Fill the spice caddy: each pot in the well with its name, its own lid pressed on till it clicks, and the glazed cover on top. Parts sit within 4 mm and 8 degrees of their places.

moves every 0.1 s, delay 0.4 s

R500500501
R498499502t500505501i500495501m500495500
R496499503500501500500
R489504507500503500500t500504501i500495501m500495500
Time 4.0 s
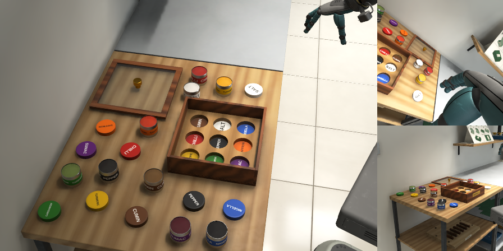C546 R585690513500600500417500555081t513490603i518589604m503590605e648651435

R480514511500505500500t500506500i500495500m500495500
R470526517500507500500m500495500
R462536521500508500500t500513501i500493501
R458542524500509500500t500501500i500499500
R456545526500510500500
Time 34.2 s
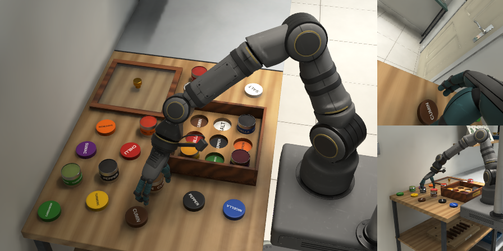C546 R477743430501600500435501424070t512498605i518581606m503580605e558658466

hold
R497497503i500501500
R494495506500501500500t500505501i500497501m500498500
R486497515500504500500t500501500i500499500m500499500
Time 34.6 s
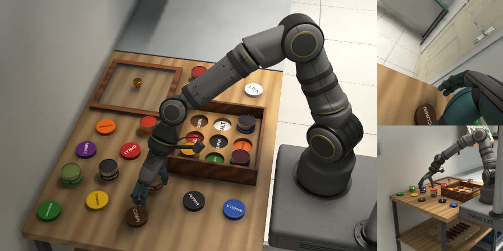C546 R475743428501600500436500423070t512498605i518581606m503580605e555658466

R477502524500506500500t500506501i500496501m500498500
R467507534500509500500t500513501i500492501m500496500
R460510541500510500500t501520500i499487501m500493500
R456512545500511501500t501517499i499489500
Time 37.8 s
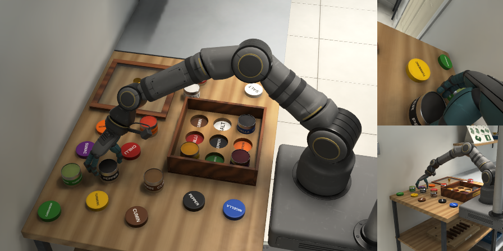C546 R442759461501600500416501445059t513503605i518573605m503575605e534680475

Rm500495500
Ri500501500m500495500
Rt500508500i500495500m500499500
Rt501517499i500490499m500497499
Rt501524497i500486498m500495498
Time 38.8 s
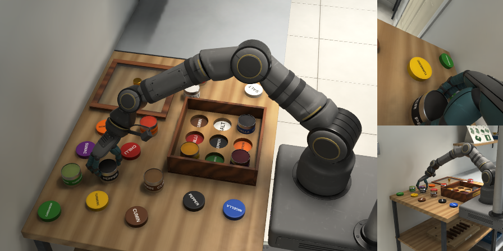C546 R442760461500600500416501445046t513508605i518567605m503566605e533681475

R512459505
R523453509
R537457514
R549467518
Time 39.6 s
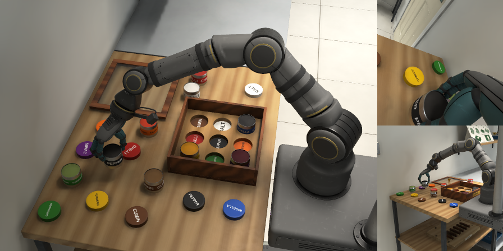C546 R448744463500600500416500445045t512508605i518566605m503566605e541671474

R565498523
R564498523
R564499524
R564498523
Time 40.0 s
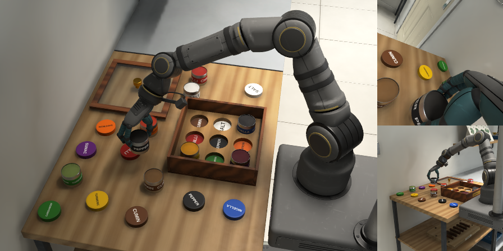C546 R463739469500600501416500445045t512508605i518566605m503566605e557660474

R564498523499500500500
R564498523
R560500522
R553502520
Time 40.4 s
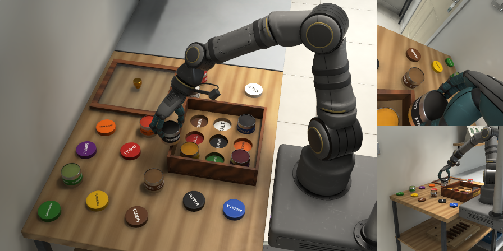C546 R486738477500600501416500445045t512508605i518566605m503566605e570654468

R540505515
R526508510
R514509505
hold
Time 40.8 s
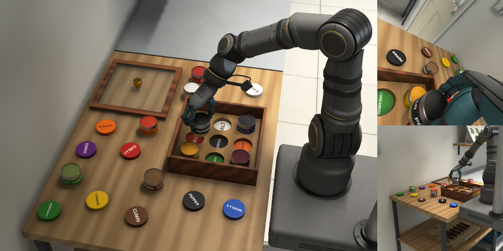C546 R504738483500600500416500445045t512508605i518566605m503566605e576650456

R502503501
hold
hold
Rt503522496m501493498
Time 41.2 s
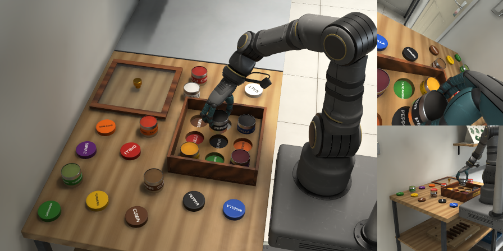C546 R517740488499600500416499445045t512508605i518566605m503566605e577650454

hold
hold
R499500501
hold
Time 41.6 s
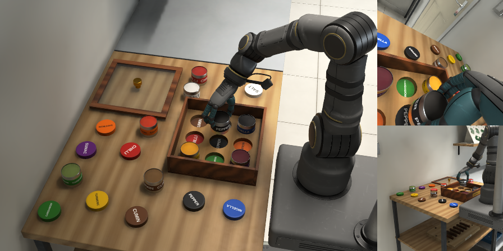C546 R518741488500600500416500445045t512508605i518566605m503566605e577650454

hold
R499500501t500522497
hold
hold
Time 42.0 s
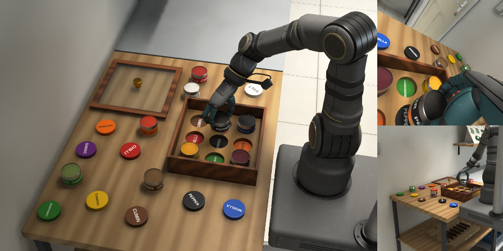C546 R518741488500600500416500445045t514508604i518566605m503566605e577650454

R499514500
R498527499499500499500
R498534499
R499533499
R499527499
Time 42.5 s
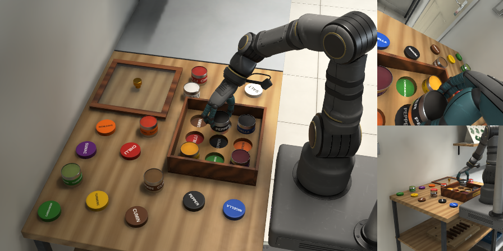C546 R518741488500600500416500445045t513508604i518566605m503566605e577650455

R500522500
R500518500
R500514500
R500509500
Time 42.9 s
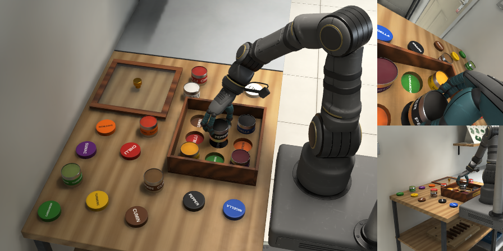C546 R517750488501600499416500445045t513508604i518566605m503566605e577651463

hold
hold
hold
Rt501517498i500489498m500495499
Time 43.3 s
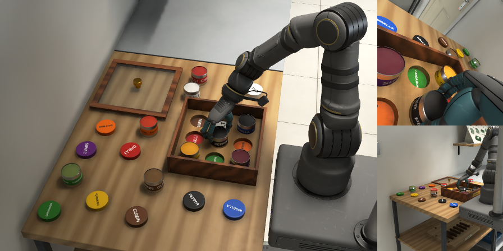C546 R517756488501600499416500445045t513508604i518566605m503566605e577653469

R499499500t500506500i500496500m500498500
Rt500499500i500501500m500501500
R499498500t500499500i500501500m500501500
R500495501t500498500i500502500m500502500
R500491501t500498500i500502500m500503500
R500481501t500495500i500507500m500507500
R499472503t500491500i500511500m500512500
R494466515500502500500t500494500
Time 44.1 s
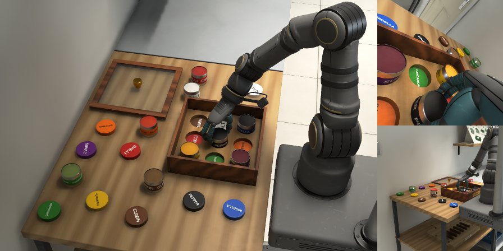C546 R517757488501600499416500445049t513506604i518568606m503567605e577653469

R489466530500504500500
R483475546500506500500
R479486556500508500500
R477496561500509500500
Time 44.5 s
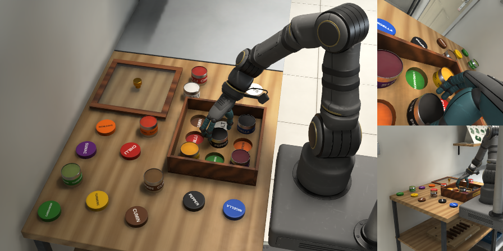C546 R517752488501600499416500445060t513501605i518574606m503574606e577652465

R476502564501509501500e495522550
R477505565501509501500
R477506565501509501500
R477508564501510500500t500501500
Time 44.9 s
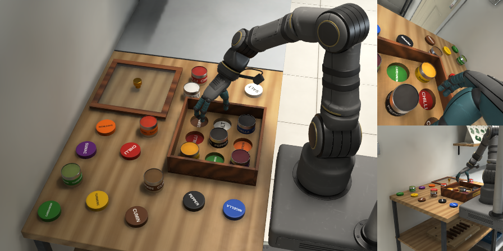C546 R513744500501600499414500450069t513498605i518580606m503580605e577653468

R477511562501509500500
R480517552501508500500
R484521541501506500500
R490522525
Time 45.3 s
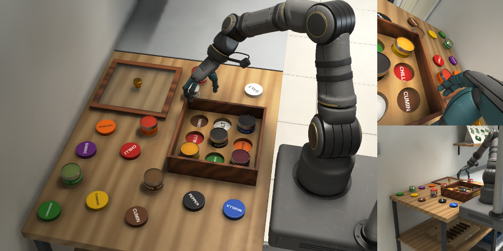C546 R506744520500600499409500458069t513498605i518580606m503580605e575660484

R495520513
R498513505
hold
hold
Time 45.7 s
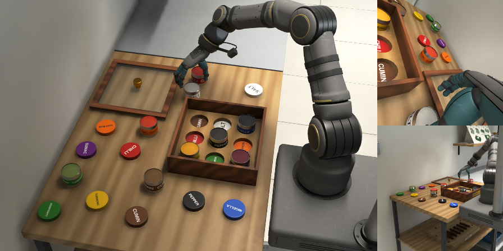C546 R500749538500600499406500467068t513499605i518580606m503580605e569670495

hold
hold
hold
hold
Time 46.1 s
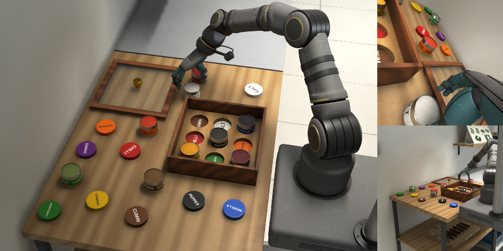C546 R498754541500600500405500468068t513499605i518580606m503580605e568674498

R500500499
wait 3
R500509499t500503500i500498500m500498500
R500517499t500505500i500496500m500495500
R500519499
R500514500t500504500i500496500m500495500
Rt500505500i500496500m500495500
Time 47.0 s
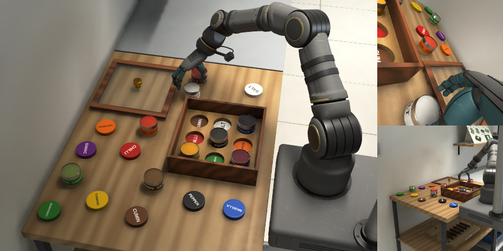C546 R498754541500600500405500468068t513499605i518580606m503580605e568674498

Ri500496500m500495500
Rt500504500i500496500m500495500
R499500500t500504500i500496500m500495500
Rt500504500i500496500m500495500
